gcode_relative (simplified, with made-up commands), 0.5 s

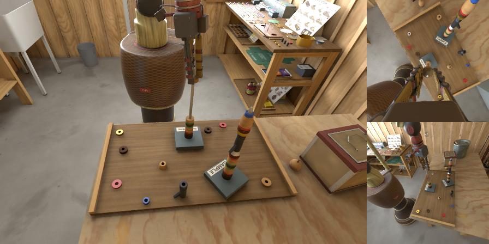R 487 278 315, 1 14 -99, 99 -17 -1, 31. Camera 1018 332 622, -72 -10 -69, -18 98 4

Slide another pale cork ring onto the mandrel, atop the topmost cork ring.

G91 G1 X-0.2 Y-3.5 Z-109.1 A12.9 B-2.2 C-0.1 S25.8
